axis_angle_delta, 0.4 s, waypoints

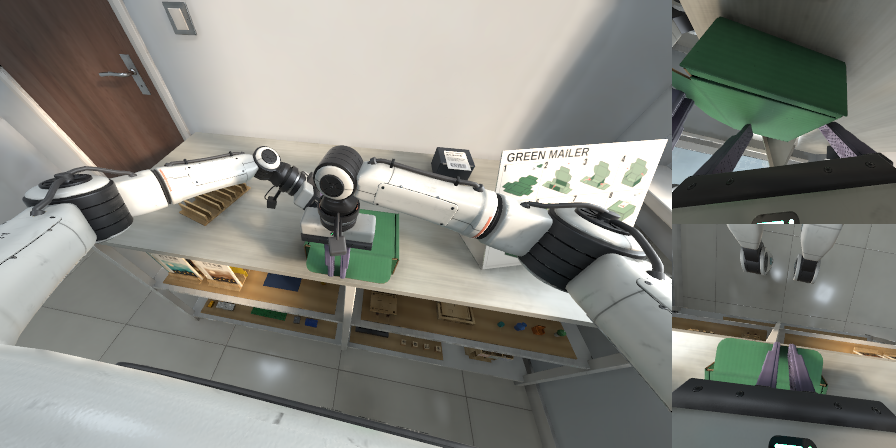R 397 61 860, -5 0 -100, -2 100 0, 16. L 566 59 856, 6 -79 -62, 90 31 -31, 118. Base. Head 11 49. Camera 146 15 1313, 64 13 -75, 19 -98 0

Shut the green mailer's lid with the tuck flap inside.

right position: 0.1 0.0 -4.0; rotation: 0.01 1.00 0.00 7.0
left position: 0.0 0.0 0.0; rotation: -0.10 -0.99 0.03 0.1
base: 0.0 0.0 0.0
